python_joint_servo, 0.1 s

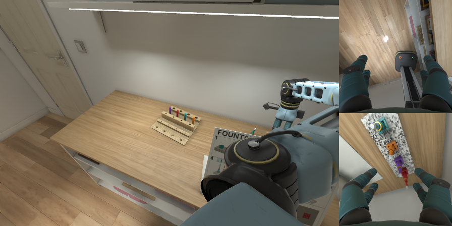R joints 61 125 -97 72 -75 75 -144, 15 -734 155, -25 1 -97, -3 -100 0, 77, tips 19 -46 131, 19 47 131, -19 48 131, -19 -48 131. L joints 116 42 -101 86 -71 98 -47, 509 213 340, 0 0 -100, 0 -100 0, 112, tips 19 66 131, 19 -66 131, -19 -66 131, -19 66 131. Torso joints 726. Base. Head -46 41. Camera 110 -62 634, 52 -54 -66, -72 -70 0
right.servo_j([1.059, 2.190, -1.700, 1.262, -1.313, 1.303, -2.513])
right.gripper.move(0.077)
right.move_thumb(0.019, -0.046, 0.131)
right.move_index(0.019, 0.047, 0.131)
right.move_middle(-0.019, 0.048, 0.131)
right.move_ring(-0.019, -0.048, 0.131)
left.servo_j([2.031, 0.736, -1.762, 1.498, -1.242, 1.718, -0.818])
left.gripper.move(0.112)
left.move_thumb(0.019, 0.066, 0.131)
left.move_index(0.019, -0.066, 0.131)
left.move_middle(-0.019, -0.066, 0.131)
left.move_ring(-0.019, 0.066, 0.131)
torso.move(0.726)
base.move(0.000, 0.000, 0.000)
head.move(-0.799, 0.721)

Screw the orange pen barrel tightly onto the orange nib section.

right.servo_j([1.036, 2.175, -1.648, 1.348, -1.318, 1.296, -2.417])
right.gripper.move(0.058)
right.move_thumb(0.019, -0.035, 0.131)
right.move_index(0.019, 0.036, 0.131)
right.move_middle(-0.019, 0.037, 0.131)
right.move_ring(-0.019, -0.037, 0.131)
head.move(-0.797, 0.721)
